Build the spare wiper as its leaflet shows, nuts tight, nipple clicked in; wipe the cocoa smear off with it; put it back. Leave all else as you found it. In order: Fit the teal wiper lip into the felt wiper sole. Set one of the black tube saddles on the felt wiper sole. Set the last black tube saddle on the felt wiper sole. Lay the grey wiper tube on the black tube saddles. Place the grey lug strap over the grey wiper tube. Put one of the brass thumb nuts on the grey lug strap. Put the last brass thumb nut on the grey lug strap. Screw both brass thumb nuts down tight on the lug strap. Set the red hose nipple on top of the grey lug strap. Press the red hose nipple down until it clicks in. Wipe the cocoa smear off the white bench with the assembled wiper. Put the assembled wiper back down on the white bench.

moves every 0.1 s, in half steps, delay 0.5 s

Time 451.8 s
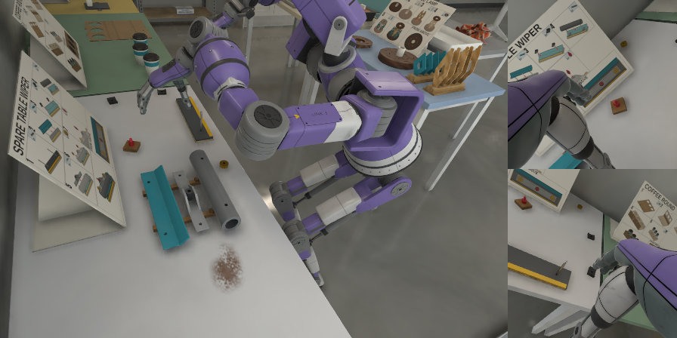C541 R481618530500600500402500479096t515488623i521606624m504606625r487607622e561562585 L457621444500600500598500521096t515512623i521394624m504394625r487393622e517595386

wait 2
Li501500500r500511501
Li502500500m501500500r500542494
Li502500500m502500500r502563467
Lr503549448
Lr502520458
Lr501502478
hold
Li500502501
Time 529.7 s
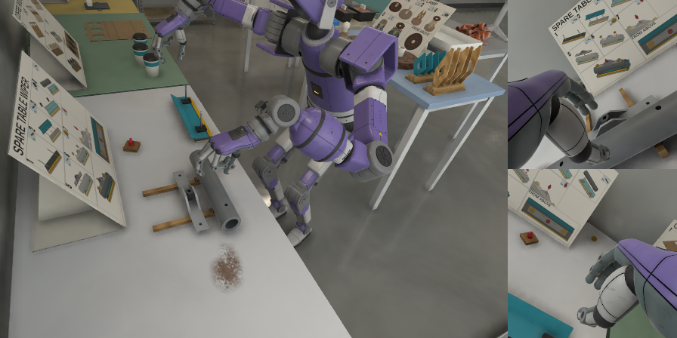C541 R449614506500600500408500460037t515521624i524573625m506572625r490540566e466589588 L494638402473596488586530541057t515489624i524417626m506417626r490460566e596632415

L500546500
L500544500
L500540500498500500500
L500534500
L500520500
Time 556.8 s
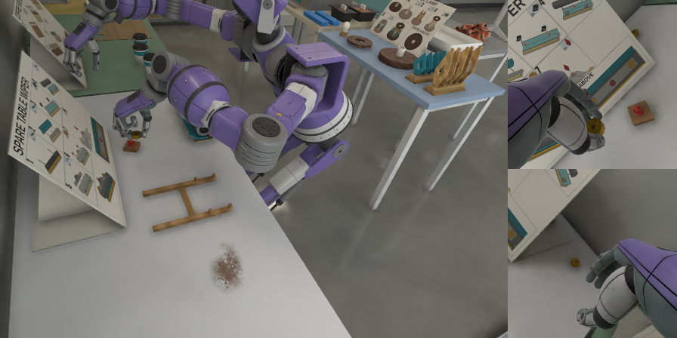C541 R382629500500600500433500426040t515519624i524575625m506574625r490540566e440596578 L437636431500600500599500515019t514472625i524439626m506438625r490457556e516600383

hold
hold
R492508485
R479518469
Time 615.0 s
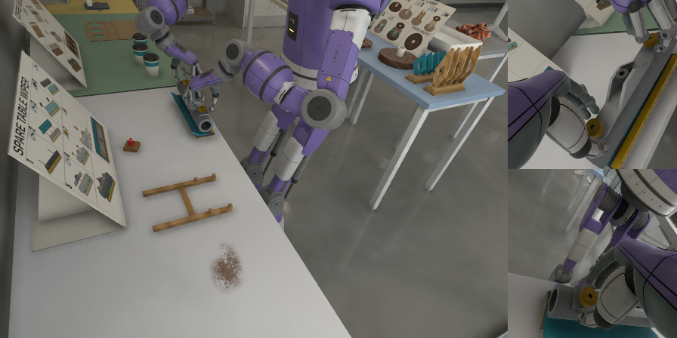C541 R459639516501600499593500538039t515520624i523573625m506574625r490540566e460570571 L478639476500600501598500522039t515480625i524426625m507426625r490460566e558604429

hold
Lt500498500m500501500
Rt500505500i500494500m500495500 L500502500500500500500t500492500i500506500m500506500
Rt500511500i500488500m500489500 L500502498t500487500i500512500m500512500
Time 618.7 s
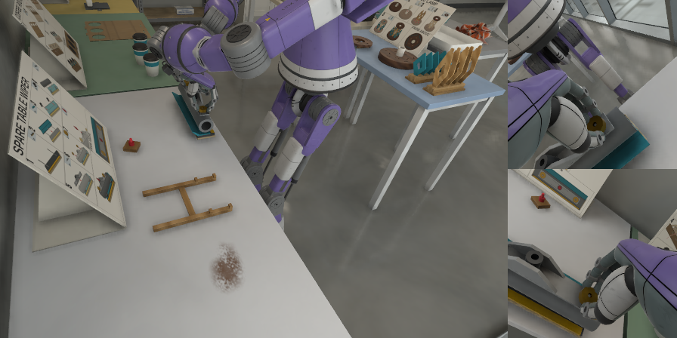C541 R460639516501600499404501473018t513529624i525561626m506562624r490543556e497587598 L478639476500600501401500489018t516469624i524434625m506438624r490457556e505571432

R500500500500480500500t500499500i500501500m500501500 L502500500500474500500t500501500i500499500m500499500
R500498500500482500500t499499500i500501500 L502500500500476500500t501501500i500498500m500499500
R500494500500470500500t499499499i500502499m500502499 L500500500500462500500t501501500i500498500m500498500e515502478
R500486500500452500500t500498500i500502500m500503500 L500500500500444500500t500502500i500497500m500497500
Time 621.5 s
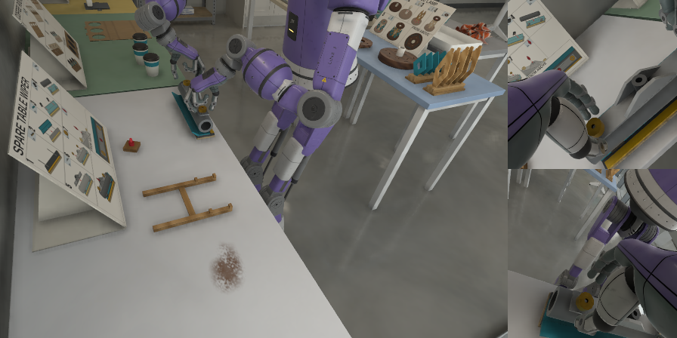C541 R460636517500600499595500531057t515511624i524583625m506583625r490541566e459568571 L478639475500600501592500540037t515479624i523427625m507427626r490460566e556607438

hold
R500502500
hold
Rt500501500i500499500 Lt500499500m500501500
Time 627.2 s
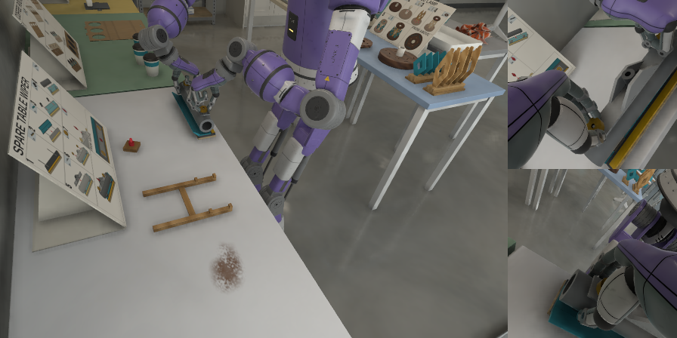C541 R460649518500600500592500540043t514519624i523576625m506576625r490542556e460573567 L479639476500600500600500501016t518468623i523437625m506437625r490456555e557601423

Rt500499500i500501500r500499501 L502498500500450500500t500501500i500498500
R500496500500502500500t500499500i500502500m500502500r500500501 L502500500500458500500t501501499i499498500m500499499
R500476500t500499500i500502500m500502500 L500500500500474500500t501501499i500498500m500499499
R500454500500496500500t500495500i500504500m500505500r500500501 L500500500t500506500i500494500m500496500r500501502
R502454498500470500500i500503500m500504500r500499505 Lt498512501i500488500m500489500r500502506
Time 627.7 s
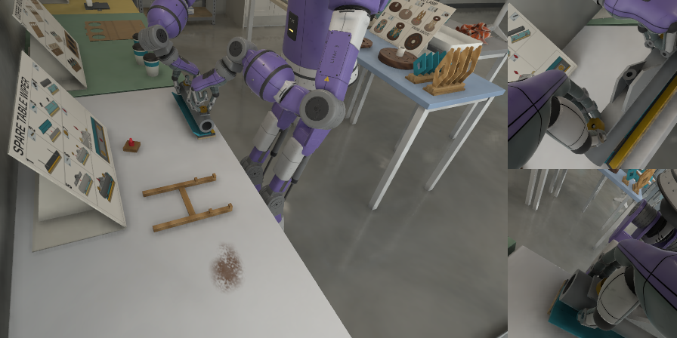C541 R460649517500600500591500541044t515518624i524577625m506577625r490543556e460573566 L479639476500600500599500515018t518469624i524437625m506436625r490456555e557604429

R501466496502446500500t501498500i500501500m500501500r500498506 Lt498515501i500485500m500485500r500503506
R501482492502442500500i500499500m500498500r500499506e483482466 Lt498512500r500502506
R501494494500450500500r500499504e481476468 Lt499507500r500501505
R502500498500470500500t500501500i500499500r500500503 Lt499503500
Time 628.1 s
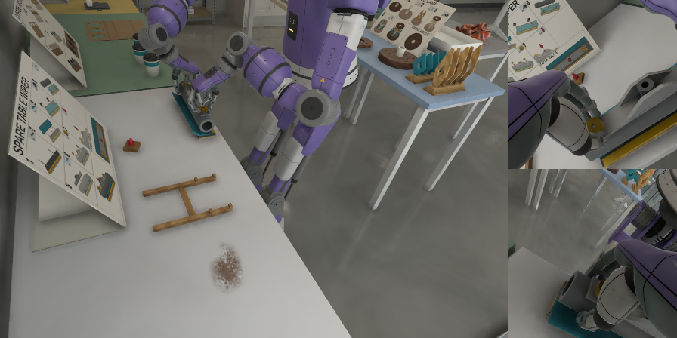C541 R459645518500600500591500541049t514515624i524580625m506580625r490542557e460571568 L479639476500600500592500540024t518472623i523434625m506433625r490456555e557606435

L500502500r500500502
R500500500 L501518496
L501534492
L501544492500498500500
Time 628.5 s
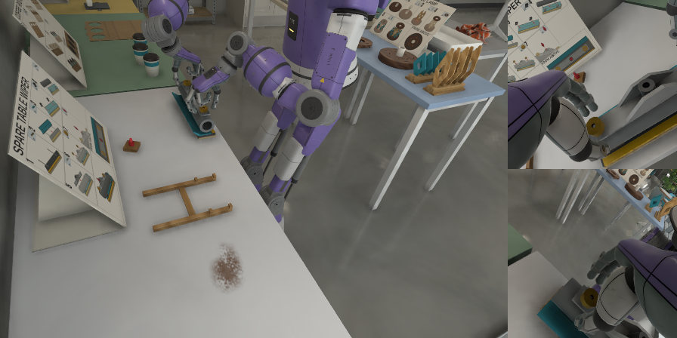C541 R460639517499600500571500570054t515512624i524581625m506581625r490540564e456567562 L479639476500600500592500540054t516487624i523419625m506418625r490460563e557606435

L502542498
L502528500
hold
hold
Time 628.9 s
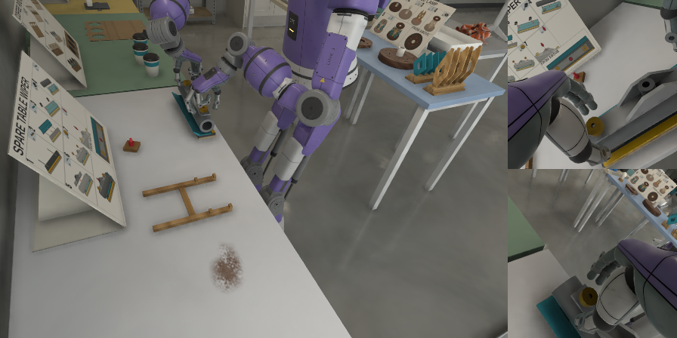C541 R460639516500600500565500576053t515513624i523581625m506581625r490540566e456566562 L479642475500600500592500540057t515489624i523418625m506417625r490460566e559606435

hold
Rt500505500i500495500m500495500 Lt500494500i500505500m500505500
hold
Ri500495500m500495500 Lt500495500i500505500m500505500
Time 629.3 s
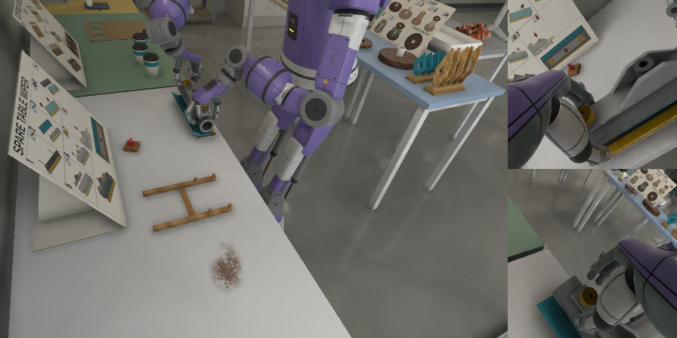C541 R460639516500600500565500576053t515513624i523581625m506581625r490540566e456566562 L479649475500600500592500540057t515489624i523418625m506417625r490460566e560607435

Rt500504500i500495500m500495500 Lt500496500i500499500m500500501
Ri500495500m500495500 Lt500501500i501500500
Rt500504500i500495500m500495500 Lt501486498i500508499m500508498r500500499
Rt500504500i500495500m500495500 Lt502470492i499516497m499516495r500500497
Rt500504500i500495500m500495500 Lt504459486i498521496m499521493
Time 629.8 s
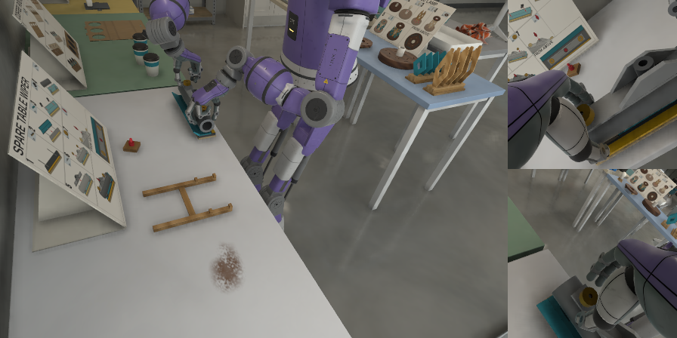C541 R460639516500600500565500576044t515517624i523576625m506576625r490540566e456566562 L479649475500600500592500540048t515484624i523421625m506421625r490460566e560607435

Rt500504500i500495500m500495500 Lr500500497
Rt500504500i500495500m500495500 Lt504459485i498522495m500521493r500500497
Rt500504500i500495500m500495500
Rt500504500i500495500m500495500 Lr500500497
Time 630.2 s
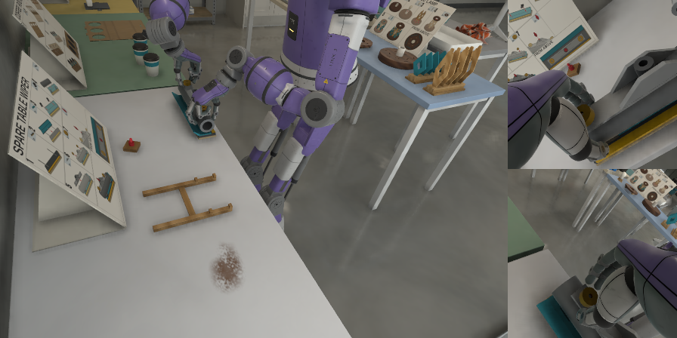C541 R460639516500600500565500576034t515521624i523570625m506570625r490540566e456566562 L480649474500600500592500540045t515482624i524422625m506423625r490460565e560607435

Rt500504500i500499500m501500500
Rt500508498i499496498m500496498 Lr500499497
Rt502523492i498488495m499488494r500500498
Rt504536484i497481492m499481490r500500497
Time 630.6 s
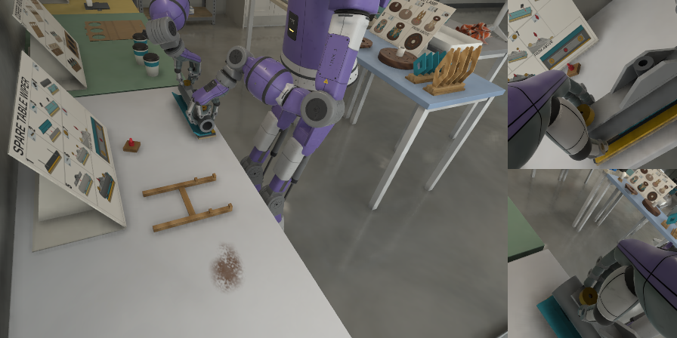C541 R460639516500600500565500576023t515526624i524564626m506564626r490540566e456566562 L480649475500600500592500540043t515481624i524423625m507423625r490460561e560607435

Rt504538482i497480492m499479490r500500497 Lr500499499
Ri497479492m499479490r500500497
Rr500500497
Rt504537482r500500497 Lr500499499
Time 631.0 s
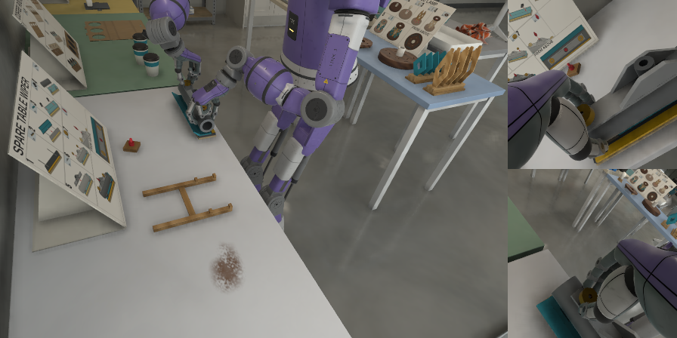C541 R460639516500600500565500576019t515528624i523562625m506563626r490540566e456566562 L480649474500600500591500540043t516481624i524423625m507423625r490459557e560607435

Rr500500497
R500500500500506500500
R500500500500516500500t503537482i494479491r500501498
R500500502500524500500
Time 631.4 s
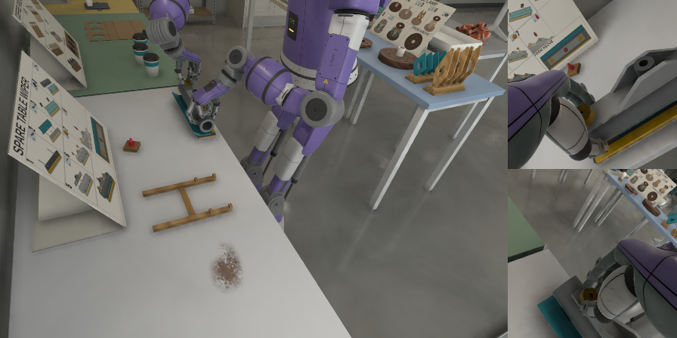C541 R460639516500600500565500576015t516531624i525561625m503560625r490541562e456566562 L480649475500600500591500540043t516481624i524423625m507423625r490458556e560607435

R500500502500526500500
R500500502500526500500m502483491r500501499
R500500500500526500500
R498500500500520500500
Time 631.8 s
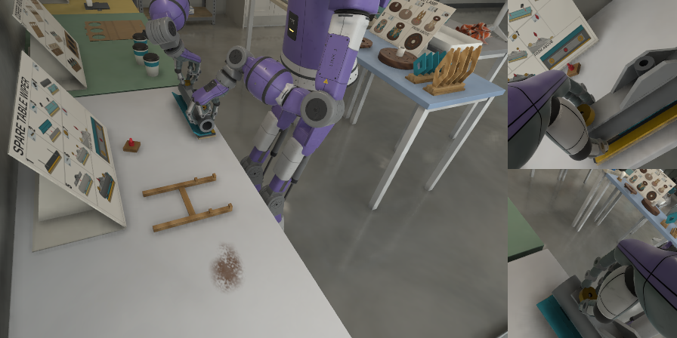C541 R460639516500600500568500574014t517531624i527560625m503559624r490541558e456567562 L480649475500600500591500540043t516481624i524423625m507423625r490457555e560607435

hold
Ri491480490r500501499
Rt508537482
Rt508534484i492481491m499482491
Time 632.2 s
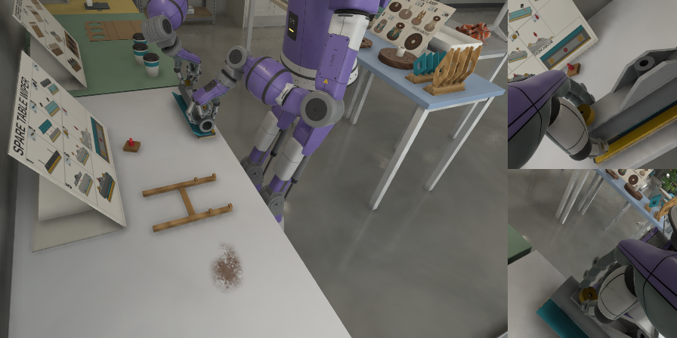C541 R460639516500600500581500559014t514531624i528558625m505560625r490542557e457567565 L480649475500600500591500540043t516481624i524423625m507423625r490457555e560607435

R500500500500506500500t508527489i495484493m499485493
R500500500500516500500t509530487i496481492m499484493
R500500498498524500500t510534484i496479491m499482491
R500500500500528500500t510537481i494477489m500480490e500494516
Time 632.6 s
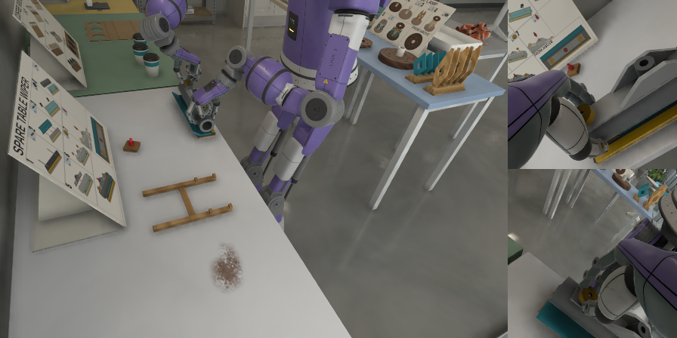C541 R460639516500600501584500554014t512531623i527559625m506561625r490543556e457567565 L479649475500600500591500540043t516481624i524423625m507423625r490457555e560607435

R500500500500522500500t511537482 Le493498495
hold
R498500500500504500500t512539481i495477490m495482491
hold
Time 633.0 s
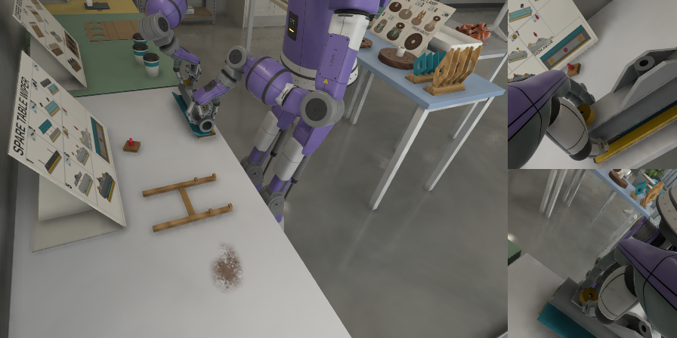C541 R460639516500600501588500547015t512531623i526560625m505561625r490543556e458567567 L479649475500600500591500540043t516481624i524423625m507423625r490457555e560607435

hold
R500500502500510500500
R500500502500522500500
R498500502500526500500t513539481i494477489m496482491
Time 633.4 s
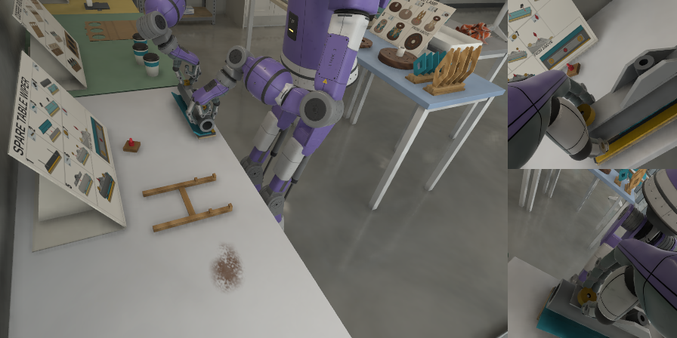C541 R460639516500600500593500536017t513529624i524561625m511561625r490543556e458567568 L479649475500600500591500540043t516481624i524423625m507423625r490457555e560607435

R498500502500524500500
R499500504500516500500t515539480i492477488 L500500498
R499500504i488477488
hold
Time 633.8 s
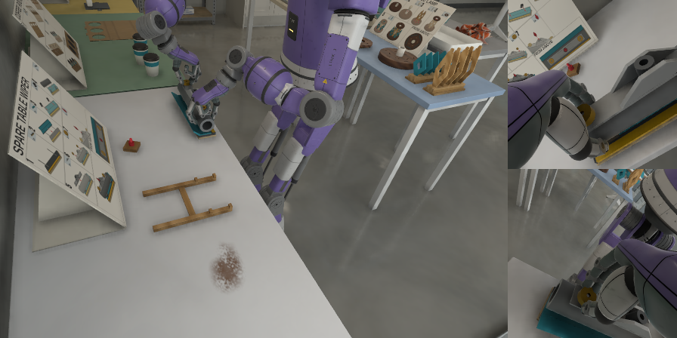C541 R460639516500600500595500531016t512530624i525560625m509561625r490543556e458567570 L479649475500600500591500540043t516481624i524423625m507423625r490457555e560607435

Rt516540480i497477490
R498500502500502502500
R498500502500512502500
R500500502500522500500
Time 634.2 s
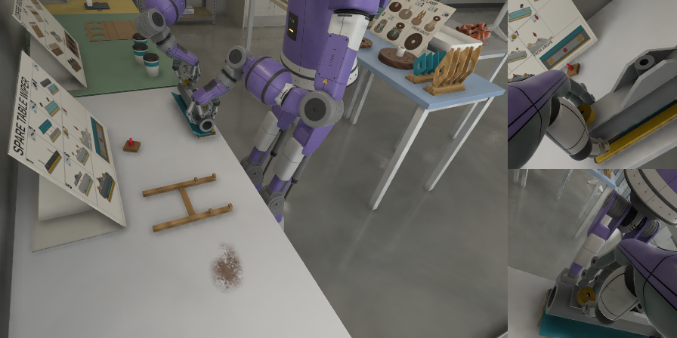C541 R460639516500600500599500517015t512530624i525560625m508560625r490543556e459567572 L479649475500600500592500540043t517481624i525423625m507423625r490457555e560607435

R498500502500528500500t516540479
R499500504500526500500
R499500504500516500500
hold
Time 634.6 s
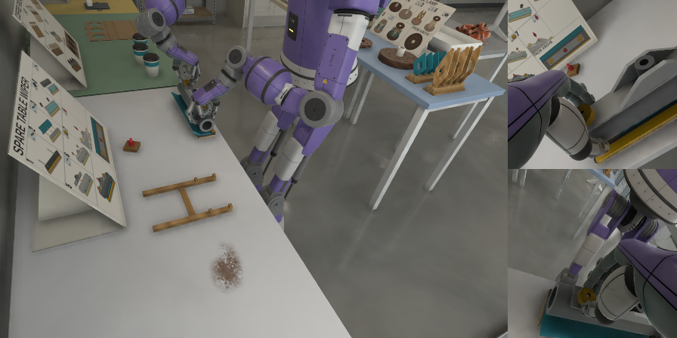C541 R460639516500600500599500516016t513529624i522561625m508559625r490543556e459567573 L479649475500600500592500540043t517481624i525423625m507423625r490457555e560607435

hold
R498500502500514500500
R498500502500524500500
R499500504500528500500 Lt502459485i497523495m498520494
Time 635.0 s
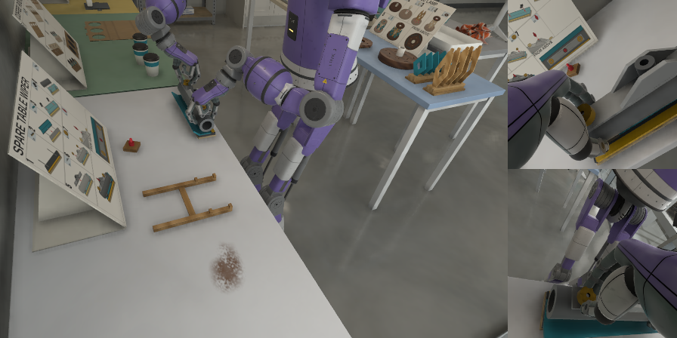C541 R460639516500600500600500498016t514530624i522562626m508560625r490543556e460567576 L479649475500600500592500540043t517481624i525423625m507423625r490457555e560607435

R501500504502528500500
hold
R499500504500508502500
hold
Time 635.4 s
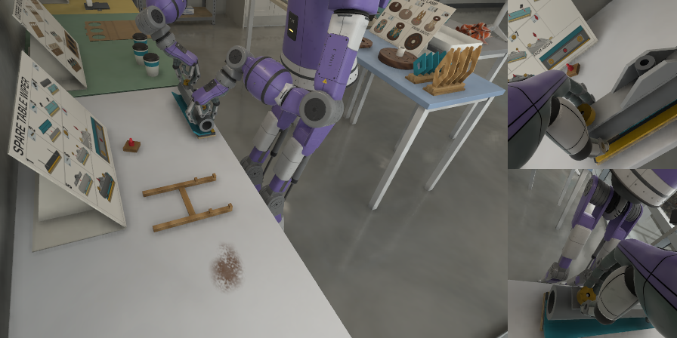C541 R460639516500600500600500492016t514530624i523562626m508560625r490543556e461567578 L479649475500600500592500540043t517481624i525423625m507423625r490457555e560607435

R498500502500502500500
hold
hold
R498500502500508502500
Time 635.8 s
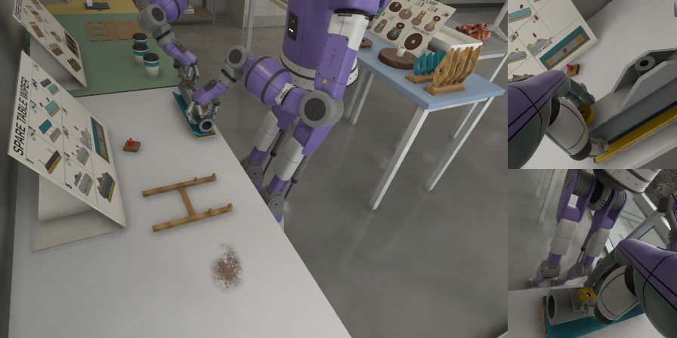C541 R460639516501600500598500478016t514530624i523562626m508560625r490543556e462567580 L479649475500600500592500540043t516481624i524423625m507423625r490457555e560607435

R499500504500516502500
R499500504500520500500
R499500504500518500500
R498500502500512500500
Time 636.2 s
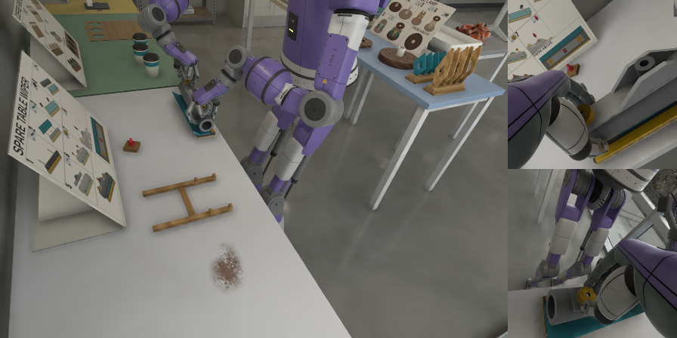C541 R460639516501600500597499478016t514530624i523562626m508560625r490543556e462567580 L479649475500600500592500540043t516481624i524423625m506423625r490457555e560607435

hold
hold
R500500500500500500500 L500500500500500500500
hold
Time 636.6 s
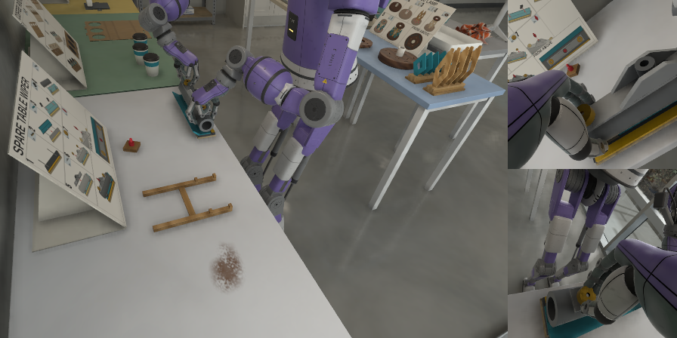C541 R460639516501600500595499468016t514530624i523562626m508560625r490543556e463566583 L479649475500600500592500540043t515481624i524423625m506423625r490457555e560607435

hold
hold
R500500500500500500500t516539479i497475488m497482490 L500500500
hold
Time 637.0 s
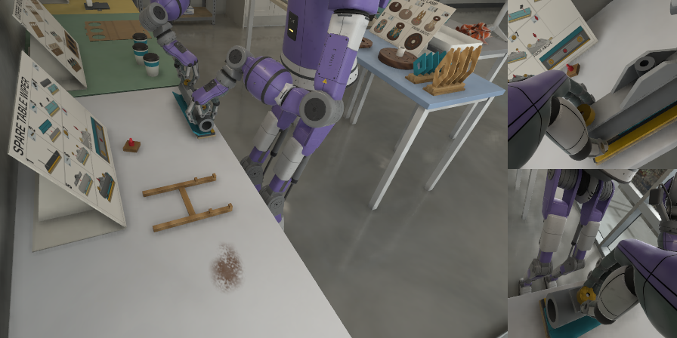C541 R460639516501600500594499466016t514530624i523562626m508560625r490543556e463566583 L479649475499600500592500540043t515481624i524423625m506423625r490457555e560607435

Rm498484491
Rt511536481i492469485m501502502
Rt509531485i492471488m500501501 Lt505461486i497521494m499520494
R500500502500490502500t505516494i495485495m500499499 Lt502480496i499510498m500510498
R499500504500472502500t500499500i502499500m500498498 L501500496500498498500t500501500i501500500m500501500
R496500503500464502500i502500500m500500499 Li500499500m500499500
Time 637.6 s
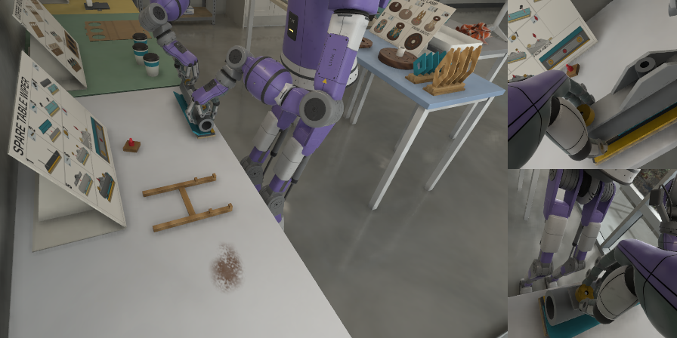C541 R460639516501600500594499467007t519533623i528566626m505545617r490543556e463567583 L479649475500600501592500540043t514481624i524423625m506423625r490457555e559607435

R498500502500464502500t501498500i502500500m500502500 Lt500501500i500498500m500498500
R498500502500474502500t501498500i501500500m500503501 L500500498498500500500t499501500i499498500m500498500
Rt500496500i501501499m500504501 Lt499502500i500497500m500497500
R500486500t498491501i499504499m499520507r500498504 L500484500t500508499i500494500m500494499r500502504
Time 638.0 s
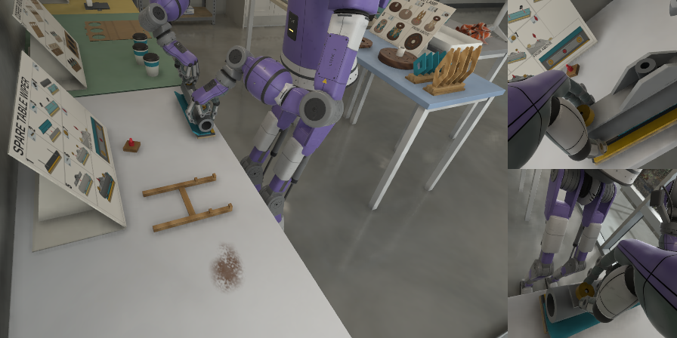C541 R460639516501600500596499472007t518534623i525567626m505544617r490543556e463567581 L479649475500600500592500540044t514481624i524423625m507423626r490457555e559607435

R500462500t497489501i498506498m500526508r500499505 L500460502500502500500i500496500m500496499r500503506
R489450508500512500500i497505498m501526507r500499505 L498434500500506500500t501503500i499499500m500499500r500502508
R473456520500530500500t498495501i497501500m501512503r500499505 L496418499500510500500
R456472533500546500500i498498500m501504501r500499505 L475424483500522500500r500500504e463480467
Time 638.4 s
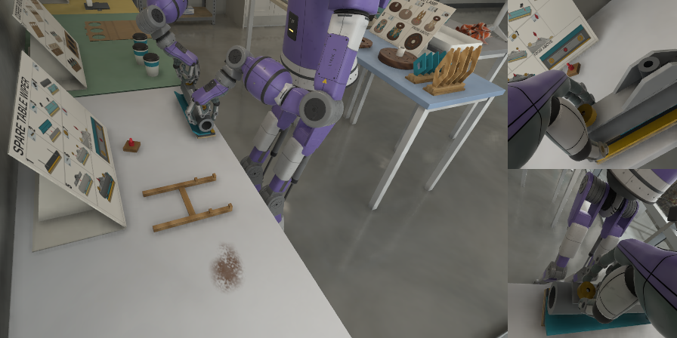C541 R460639516500600500600500494012t519532623i528571627m505545616r490543556e461567577 L479649474500600500591500540049t514485624i524421625m507420626r490457555e559607435

R443488540500558498500t499499500r500499504 L444446464500538498500t500499500e451464440
R437498543500564498500 L418476447500552498500
R437500543500564500500 L404502439502558498500m500501500
R439500543500562502500e520478540 L402516435502560500500
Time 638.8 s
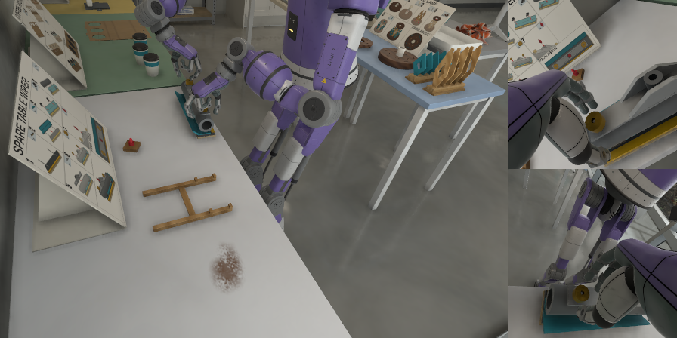C541 R458631518500600500599500488040t517521624i526577625m505573625r490542561e461563582 L479638474500600500593500538060t515491624i524417625m507416625r490460563e557606433

R442500545500560500500e519478536 L399520430502560502500
R452500535500548500500e516484528 L401522431502558502500
R463500525500536502500 L397524430502560500500
R480500513500520502500 L408526438502554502500
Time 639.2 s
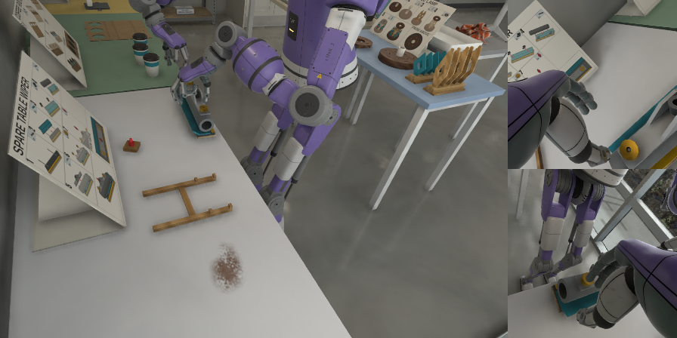C541 R446629526501600500585500447041t516519624i524575625m506574625r490540566e466559592 L466629466501600499600499508058t515490624i523417625m507417625r490460565e546597420

R493500505500508500500 L424536448501546504500
L444548462500538502500
L469550480500524502500
L489544493500512502500
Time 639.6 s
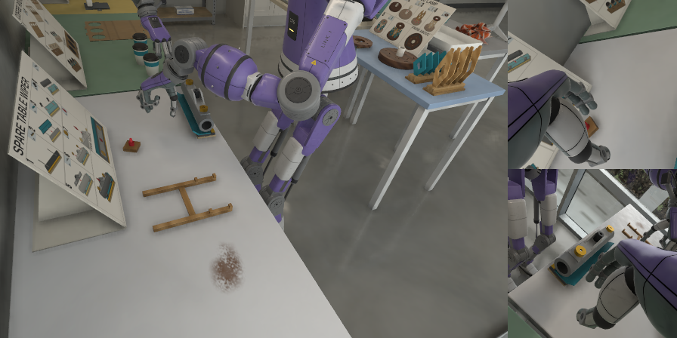C541 R435629535501600500557500418041t516519624i524575625m506574625r490540566e469556598 L445634452502600499593498463058t515490624i523417625m507417626r490460566e532584413

L500526498498504502500
hold
hold
hold
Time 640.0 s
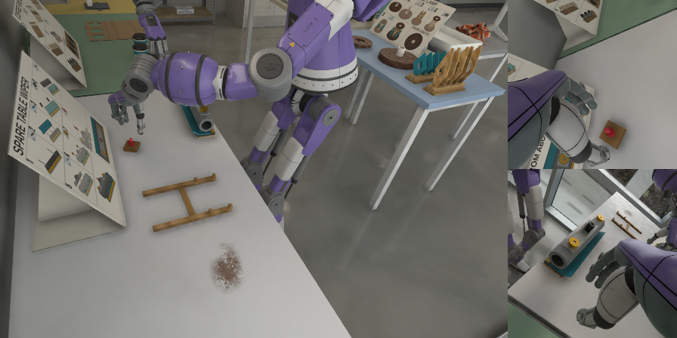C541 R433629536501600501551500414041t516519624i524575625m506574625r490540566e469556599 L430642442501600500576499435058t515490624i523417625m507417626r490460566e517579422

L499520510t500495500i500504500m500504500
L499536520t500490500i500510500m500510500
R500500502 L498542516t500488500i500512500m500512500
L499536508500502500500t500489500i500511500m500506500
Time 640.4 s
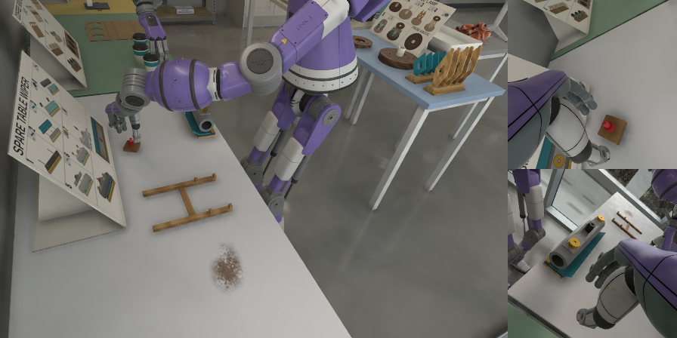C541 R433629536500600500552500414041t516519624i524575625m506574625r490540566e469556599 L429646442500600500574500433058t515490624i523417625m507417626r490460566e516580424

L500522502t500497500i500505500m500506500
Lt500498500i500503500
L500500500t500499500i500502500m500502499
Lt501488498i500507499m499506498r500500498
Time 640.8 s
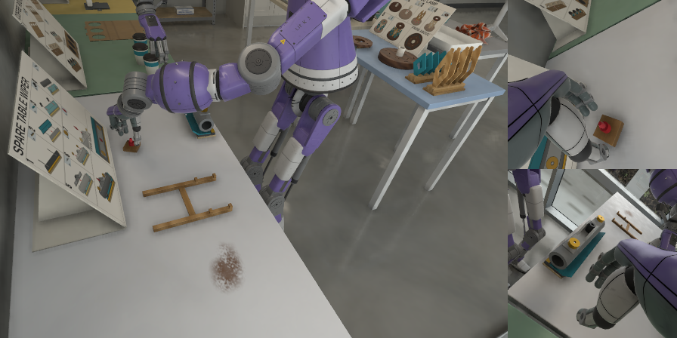C541 R433629536501600501552500414041t516519624i524575625m506574625r490540566e469556599 L429651445500600500574500433044t515483624i523424625m507424626r490460566e515581428

Lt500497500i500503500m500503500r500500501
Lt500497500i500504500m500504500r500500501
Lt500499501i500503501m500503501
Li500504500m500504500
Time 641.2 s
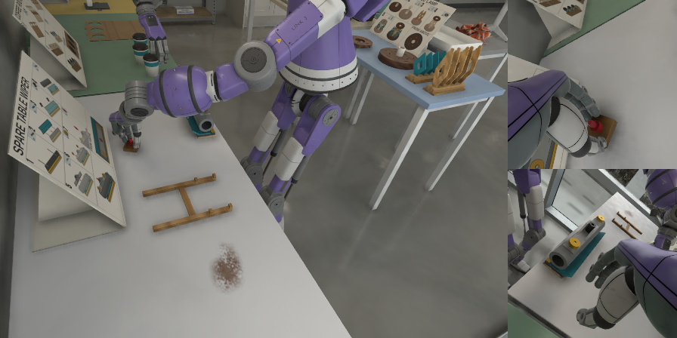C541 R433629536500600500552500414041t516519624i524575625m506574625r490540566e469555599 L429655445500600500574500432030t515476624i523432625m507432626r490460566e513581430

Lt500497500i500505500m500504500
Lt500496500i500506500m500505500
Lt500496500i500505500m500504500
Lt500501500i500503500m500502500
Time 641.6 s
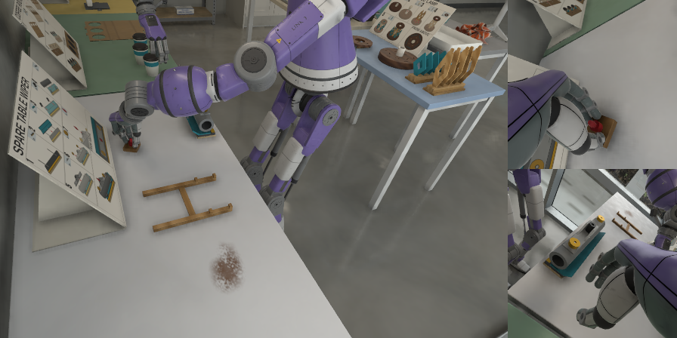C541 R433629536500600500552500414041t516519624i524575625m506574625r490540566e469556599 L429655445500600500574500432019t515471624i523437625m506436625r490460566e513581430

Lt500495499i499503499m500501499r500500499
Lt501490497i499504498m500503498r500500497
Lt501487496i499505498m500504498
Li499505498r500500497
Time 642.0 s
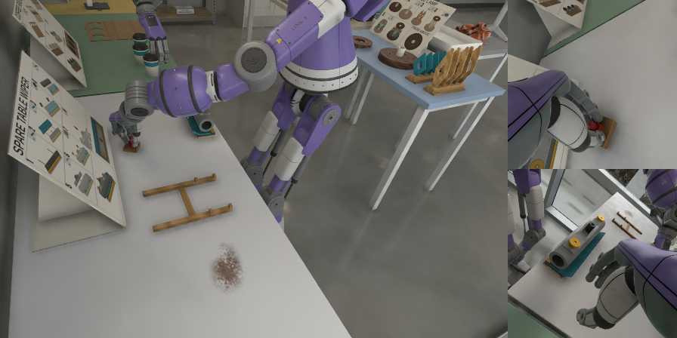C541 R433629536500600500552500414041t516519624i524575625m506574625r490540566e469556599 L429655445500600500574500432011t515468625i524443626m506441625r490460566e513581430

Li499507498m499506498r500500497
Lr500500497
Lr500500497
L500496500
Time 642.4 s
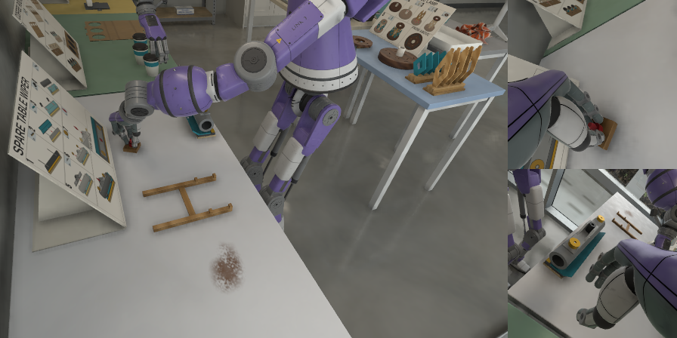C541 R433629536501600500552500414041t516519624i524575625m506574625r490540566e469556599 L429655445500600500574500432009t515467624i524444626m506442625r490460564e513581430

L500476502500496500500t501489497r500499497
L503454504500490500500
L517446520500480500500
L532444540500470500500r500499499
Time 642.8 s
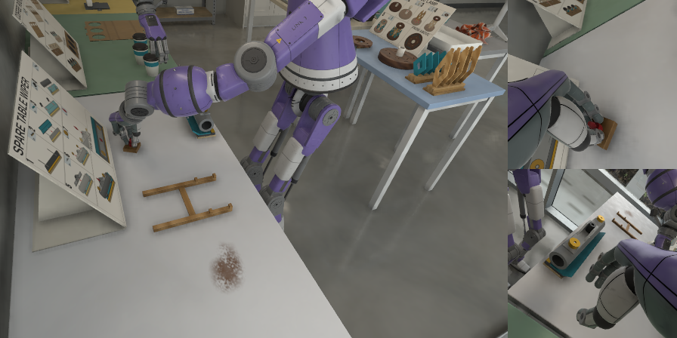C541 R433629536500600500552500414041t516519624i524575625m506574625r490540566e469556599 L429655445500600500574500432008t515466624i524444626m506443625r490460560e513581430

R500500500 L549450558500460498500
L561458576502452498500
L569466589502446500500r500499499
L570466591500444500500
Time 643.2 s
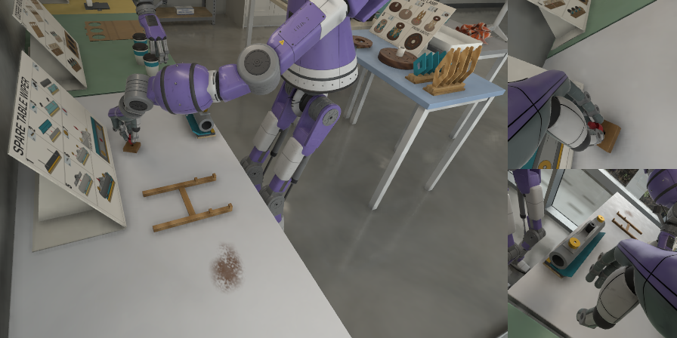C541 R433629536501600500552500414041t516519624i524575625m506574625r490540566e469555599 L430649446500600499577500436008t515466624i524444626m506443625r490459557e519582423

L572464593500442500500
L570464593500440500500
L569466589500442500500
L569466587500444498500
